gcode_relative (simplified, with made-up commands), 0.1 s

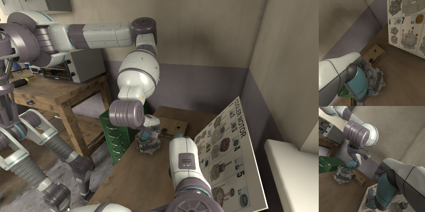R 771 -64 169, -9 56 -82, -14 81 57, 19, tips 24 31 133, 25 86 135, 8 54 93. L 612 79 78, -17 4 -99, -20 -98 -1, 0, tips 24 -45 133, 28 -70 135, 9 -54 90. Base. Camera 811 -359 535, -27 82 -51, 96 28 -4

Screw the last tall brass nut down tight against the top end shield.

T2 G91 G1 X0.6 Y1.3 Z0.1 A-0.2 B-0.1 C-9.7 S0.0
T2 M100 (middle) 0.0 -0.1 -1.7
